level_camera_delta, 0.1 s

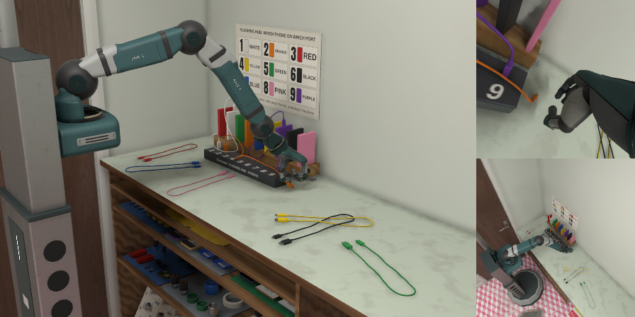R 177 694 1819, 1 100 1, 96 -1 27, 11, tips 18 29 106, 18 65 108, 7 43 74. Base. Camera 732, 0 32 95, 100 1 0

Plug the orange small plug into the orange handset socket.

R494504510509506490504t499497500i499503500m500500499 B500500500
